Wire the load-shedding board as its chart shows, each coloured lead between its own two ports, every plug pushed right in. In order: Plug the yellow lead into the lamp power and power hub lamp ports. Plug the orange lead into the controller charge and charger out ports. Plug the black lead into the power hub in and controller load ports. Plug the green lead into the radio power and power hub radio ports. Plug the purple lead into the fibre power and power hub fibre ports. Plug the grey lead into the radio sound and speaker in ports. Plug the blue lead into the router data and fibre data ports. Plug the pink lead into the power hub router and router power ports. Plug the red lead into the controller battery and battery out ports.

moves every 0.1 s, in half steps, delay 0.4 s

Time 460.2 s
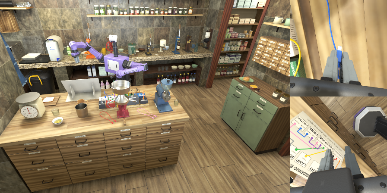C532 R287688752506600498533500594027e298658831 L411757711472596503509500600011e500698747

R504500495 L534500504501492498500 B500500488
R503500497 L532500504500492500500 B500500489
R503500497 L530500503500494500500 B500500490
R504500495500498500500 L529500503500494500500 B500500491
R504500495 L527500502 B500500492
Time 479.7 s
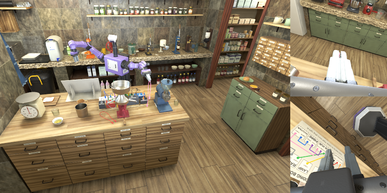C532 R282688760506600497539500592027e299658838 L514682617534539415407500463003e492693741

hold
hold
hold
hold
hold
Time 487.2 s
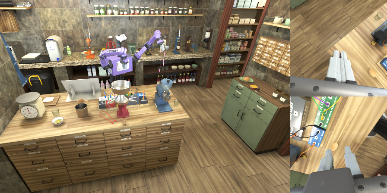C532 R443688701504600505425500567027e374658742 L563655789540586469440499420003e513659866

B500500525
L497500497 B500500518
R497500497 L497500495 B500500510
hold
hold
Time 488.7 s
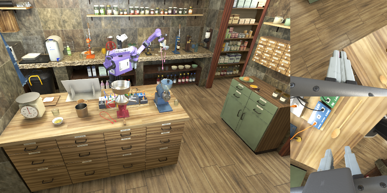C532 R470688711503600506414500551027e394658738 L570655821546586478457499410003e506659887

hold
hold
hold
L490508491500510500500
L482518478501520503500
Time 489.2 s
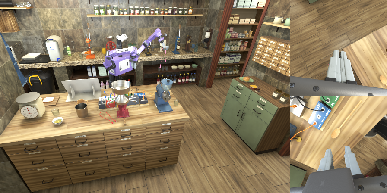C532 R470688711503600506414500551027e394658738 L570655821546586478457499410003e506659887

L471532459501528503500
L467542446501532503500
L465550430501534503500
L473556420501536503500
L481556412501536503500
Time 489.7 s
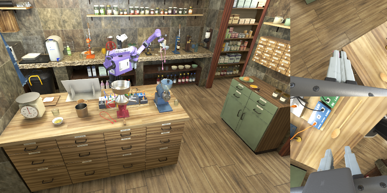C532 R469688711503600506414500551027e394658738 L569657819544586475451500413003e506659887

L493556408501534503500
L507554404501532503500
L518552403501532503500
L525552401501530503500
L528552402502530501500
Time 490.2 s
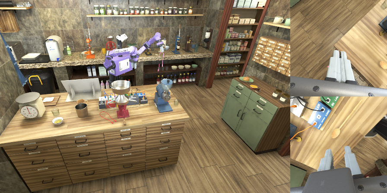C532 R469688711503600506414500551027e394658738 L563667804536588467432500427003e510663886

L528554402500528500500
L524556403500528500500
L517560405500528500500
L506562406500528500500
L493566410502526501500
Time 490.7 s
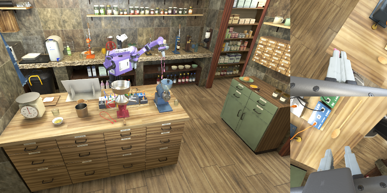C532 R470688711503600506414500551027e394658738 L567678784526589462418500443003e514667871

L479570414502524501500
L460574420502524501500
L445576428500522500500
L432574441500520500500
L423574451500516500500
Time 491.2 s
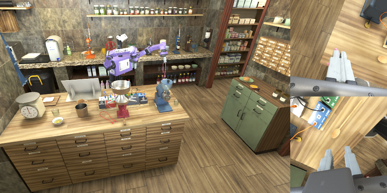C532 R470688711503600506414500551027e394658738 L569691765518590459408500460003e514674852

L414570459500514500500
L409570463502514501500
L403568468501514503500
L400568471501512503500
L398568477499510502500
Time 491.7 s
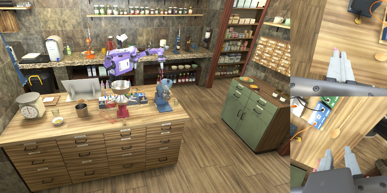C532 R470688711503600506414500551027e394658738 L557706752512590458404500473003e516679848

L397568480500510500500
L398566483500510500500
L398566485502508501500
L398566485502508501500
L397568487501508503500
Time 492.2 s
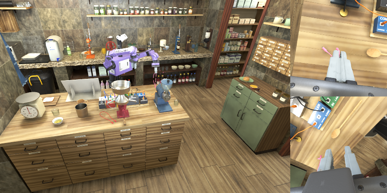C532 R470688711503600506414500551027e394658738 L537720745508590458402500481003e518682850

L397568489
L398570491500506500500
L397570495
L399572496500504500500
L400574498
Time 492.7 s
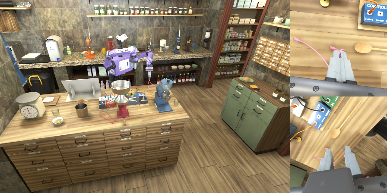C532 R469688711503600506414500551027e394658738 L516734742506591458401500487003e519685849

L400576498
L404576499
L405578502
L406582504
L412584506
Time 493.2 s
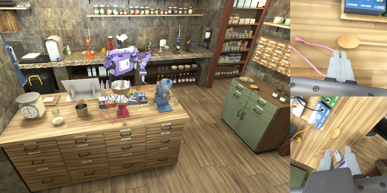C532 R469688711503600506414500551027e394658738 L496749741505591458401500489003e518688844

L422584507
L434578509
L451562510
L466546508
L477536507
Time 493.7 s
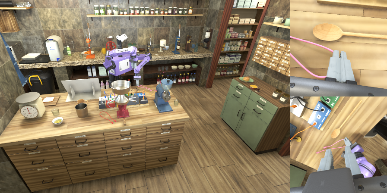C532 R469688711503600506414500551027e394658738 L478764741504591458401500490003e514693835

L482530505
L488520505
L493510502
L497504501
hold
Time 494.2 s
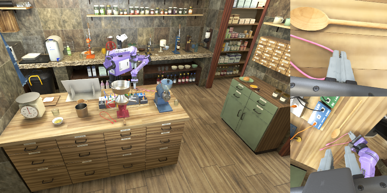C532 R469688711503600506414500551027e394658738 L468777742504591458401500490003e512698830

hold
hold
L500500500500500500524
hold
hold
hold
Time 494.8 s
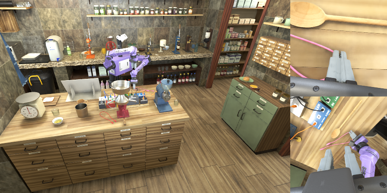C532 R469688711503600506414500551027e394658738 L467779743504591458401500490003e511699829

L502494501
L502482501
L516466503
L536452507
L562448511494490498500
L584456514486472498500
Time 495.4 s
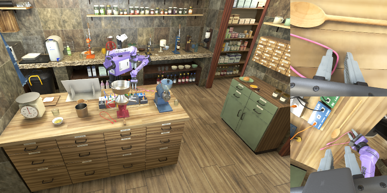C532 R469688711503600506414500551027e394658738 L467779743504591458401500490027e511699829

L598468514478456495500
L603480511475446492500
L601484504474440490500
L597486499473436485500
L592484493472434483511
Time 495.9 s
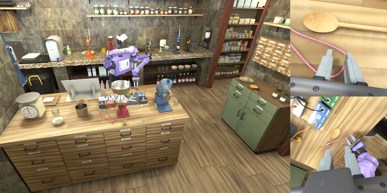C532 R469688711503600506414500551027e394658738 L475770744507589456401500485027e515695835

L589484490473434479500
L584484484474432477500
L577486480477430474500
L569486473478428470500
L560488468480428469500
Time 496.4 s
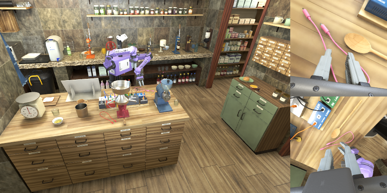C532 R470688711503600506414500551027e394658738 L496767745533579449416500446038e517692840

L549496465486440472500
L539510464489458480500
L530522470495476488500
L523528480
L516522490
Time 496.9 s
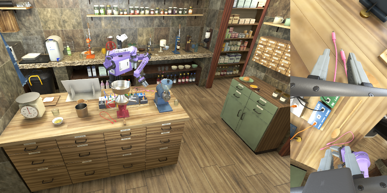C532 R470688711503600506414500551027e394658738 L512764741568562462451500413038e508692828

L508514496
L503506499
hold
hold
hold
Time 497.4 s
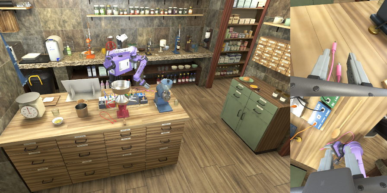C532 R470688711503600506414500551027e394658738 L518767735580555474469500405038e500698819

L521512498500502500490
L539522497
L551528497
L549528497
L543524497
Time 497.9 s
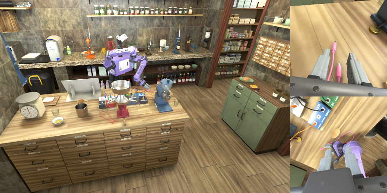C532 R469688711503600506414500551027e394658738 L518769735580554474469500405037e500699819

L535522496
L526522498
L521520498
L515522498
L511518497
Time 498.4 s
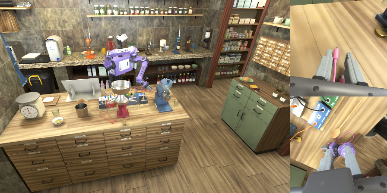C532 R470688711503600506414500551027e394658738 L528774734580555474468500405028e502703820

hold
hold
L500504500
L500504500500500500472
hold
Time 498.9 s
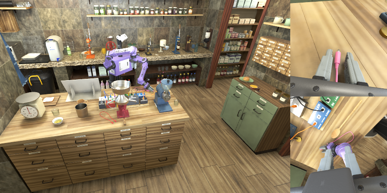C532 R470688711503600506414500551027e394658738 L532778734580554474468500405027e503707820

hold
hold
hold
hold
R503516499495510509511 L501496503
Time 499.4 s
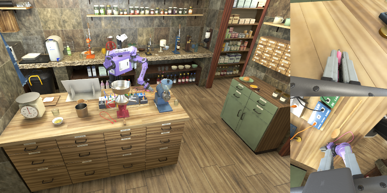C532 R469688711503600506414500551027e394658738 L531778733580554473468500405010e503707820

R504534499488522517500 L501484503
R508560507479532521500 L501466503
R510580516474538517500 L501446503
R514598523471540506500 L497424510501500503500
R518606531473540492500 L489410522503502505500
R525608535477538478500 L476420551503502509500
R530604539485536468500 L463442579506504514500
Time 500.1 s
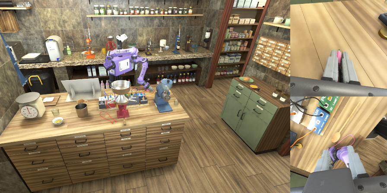C532 R470693711497600501419497559038e396658739 L532776734580554473468500405010e503706820

R536598540492536460500 L454470601507506517500
R537594541497536455500 L451488610507506519500
R540588540502536453500 L450502612507504517500
R539584537507534452500 L452510607507504517500
R539578535509534450500 L455516597508504515500
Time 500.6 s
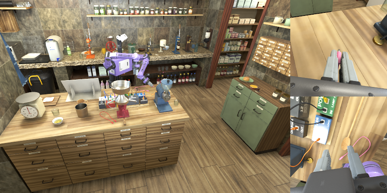C532 R473712716497599485436510576038e391661734 L529762738578557473467500406010e508693828

R538574533514534450500 L463520585506504514500
R540572531515536450500 L470520568507502513500
R541570530518536449500 L478518552505502510500
R542568528520536450500 L486512531504502508500
R543566524524534449500
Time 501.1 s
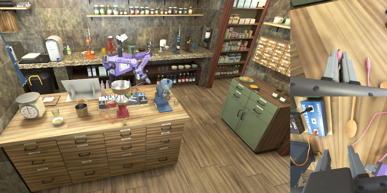C532 R481731723522596481463526589038e385669726 L520760760569567472463500407010e516685843

R543566522527534448500
R544568520527534448500
R544572520526530451500
R544576520523524459500
R537574516517516472500
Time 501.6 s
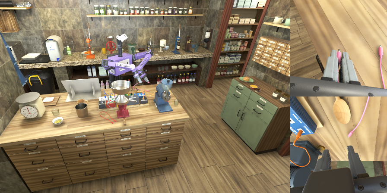C532 R490746730552584482499522598038e383679720 L515764772563573473461500408010e519685849

R527568508
R516554503
R508540500
R502522501
hold
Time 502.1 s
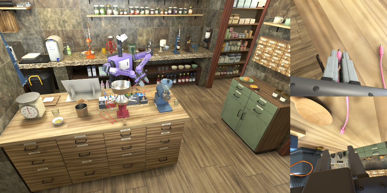C532 R499761734572568483522502598038e387693715 L514764772563573473461500408010e520685850

hold
hold
hold
R517512499500512500490
R534520498500524500500
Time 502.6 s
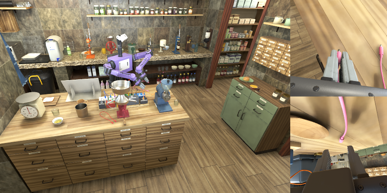C532 R501769735573566482524500597038e390699714 L514764772563573473461500408010e520685850

R544528499498528499500
R546526500498526499500
R539526502498520499500
R534522500500516500500
R525522500500510500500
R520522498
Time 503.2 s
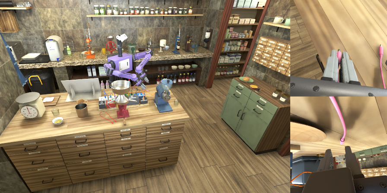C532 R505771734571566475533500594028e397700716 L514764772563573473461500408010e519685850

R513522498
R509520497
hold
hold
hold
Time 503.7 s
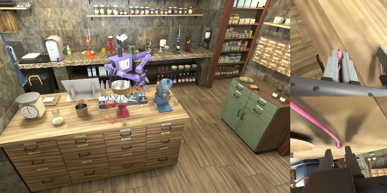C532 R512777734568566468543500590028e407704719 L514764772563573473461500408010e520685850

R500506500500500500472
hold
hold
hold
hold
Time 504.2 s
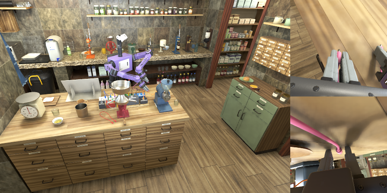C532 R513779734568565467543500590028e408705719 L514764772563573473461500408010e520685850

hold
R499494497 L520486502503504503500
R499482497 L540470506506510506500
R497458497 L560448515511516512500
R493436502 L568434525516520517500
R476412503499500502500 L562426530520524523500
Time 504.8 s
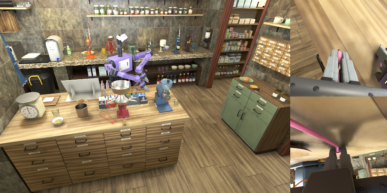C532 R513779734569565468543500590011e408706719 L514764772563573473461500408010e520685850

R455400505501502504500 L550422528526528529500
R429402505504502508500 L527426521531532535500
R406414506507502513500 L508432515536536540500
R391428508509502518500 L486444506537540543500
R384440508510504522500 L469454499537542543500
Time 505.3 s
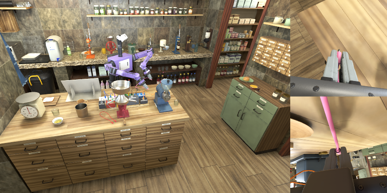C532 R511768734568565467543500590011e405700719 L526753776551582474449504414011e523683864

R390450510511504524500 L459466491533540542500
R403460509513506527500 L457476489530536539500
R424472510514506529500 L463484491527532534500
R445482508516506530500 L473488494523528528500
R467490506512504523500 L484492497515520519500
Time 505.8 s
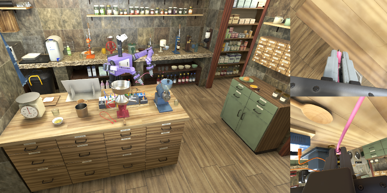C532 R491752736561573470544500590011e388688717 L526741778521597487427507432010e522680869

hold
hold
R497500501501500503500
hold
hold
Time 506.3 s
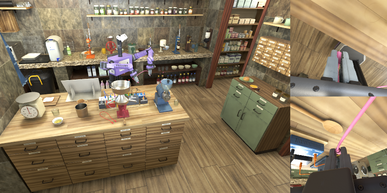C532 R479747737547585474547500588011e378683717 L520737776500600501415501447010e520678860

hold
hold
hold
B500500497
B500500489
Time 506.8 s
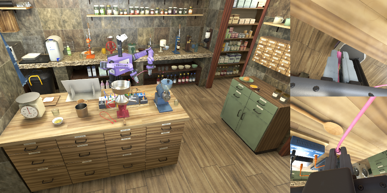C532 R478747737545586476548500588011e378683718 L520737776499600502414500449010e520678859

B500500477
L499500497 B500500465
R497500497 L497500497 B500500455
L497500497 B500500446
R496500499 B500500438
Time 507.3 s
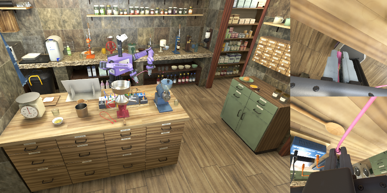C532 R476747736544586474549501587011e377683718 L519737774499600502413500451010e520678858

L498498499 B500500431
L498498499 B500500426
B500500423
B500500422
R498498499 L498500499 B500500421
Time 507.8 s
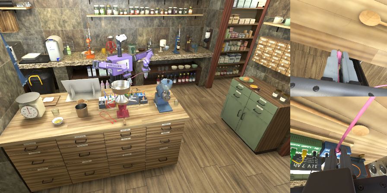C532 R454747724538586467565500576011e355683724 L503737753499600502405500469010e521679837

B500500423
B500500427
R499500502 B500500432
B500500438
B500500447
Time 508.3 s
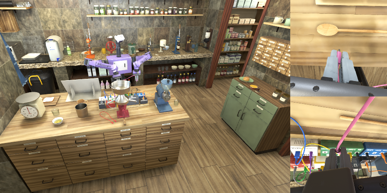C532 R417747714527586457584500554011e323683743 L473737728500600503400500497010e514678803

R502500501 L504500501 B500500457
B500500467
R504500499 B500500478
L504500501 B500500489
R504498499
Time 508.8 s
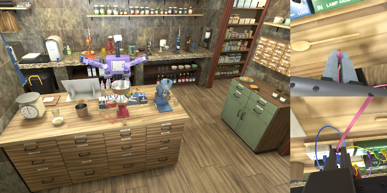C532 R389747714517586452594500534011e302683766 L446737715501600502402500519011e501678777

R504498501 L504498501
hold
hold
L499500502
hold
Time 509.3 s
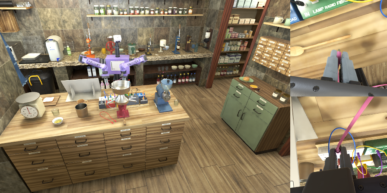C532 R380747715514586451596500527011e297683773 L438737712501600502403500526011e497679770

hold
L504496501496518499500
L505492504493536496500
L506484506488558492500
L508476507487570490500
